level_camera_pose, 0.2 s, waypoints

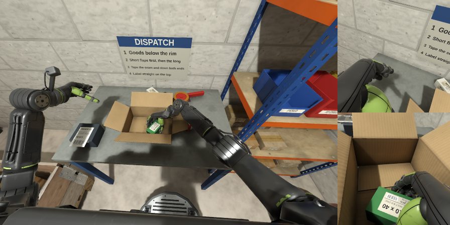R -84 616 395, -27 88 -39, -83 0 56, 66, tips 15 6 125, 21 87 125, 4 87 126, -13 88 122, -27 90 109. L -356 387 440, 56 71 42, 60 0 -80, 96, tips 15 12 123, 21 -105 124, 4 -106 125, -13 -106 122, -28 -104 102. Base. Head 3 50. Camera 1434, 0 76 64, 100 0 0
R479654349473588461417500556066t500500500i500500500m500500500r500500500l500500500 L411597360556571542560500420096t500500500i500500500m500500500r500500500l500500500 B500500500 E500500

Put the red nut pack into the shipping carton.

R482642351468590471428497569082t500492500i500509500m501508500r500508500l500506497 L410599361561569538554498416078t500487501i500513501m500513500r500513500l500509504
